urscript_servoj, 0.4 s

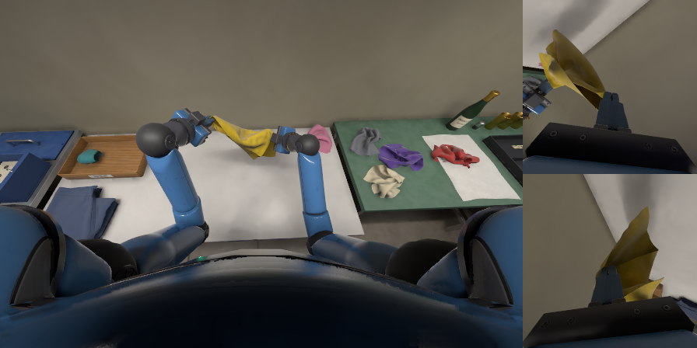R joints -11 10 117 21 -75 -75, 601 -39 301, 68 48 -56, -71 21 -67, 2. L joints 3 16 146 17 -104 -39, 533 174 451, 82 -25 -52, 52 72 47, 2. Torso joints 752. Base. Head 0 60. Camera 97 0 861, 50 0 -87, 0 -100 0
servoj([-0.1873, 0.1780, 2.0377, 0.3642, -1.3029, -1.3016]) # right
rq_move(250) # right
servoj([0.0503, 0.2805, 2.5412, 0.3020, -1.8143, -0.6872]) # left
rq_move(250) # left
set_torso([0.752])
set_base([0.000, 0.000, 0.0000])
set_head([0.0008, 1.0480])

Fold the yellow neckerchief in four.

servoj([-0.1801, 0.2398, 2.0375, 0.3408, -1.4029, -1.4058]) # right
rq_move(246) # right
servoj([0.1430, 0.2224, 2.5417, 0.4606, -1.7781, -0.9674]) # left
rq_move(254) # left
set_base([0.000, 0.000, 0.0001])
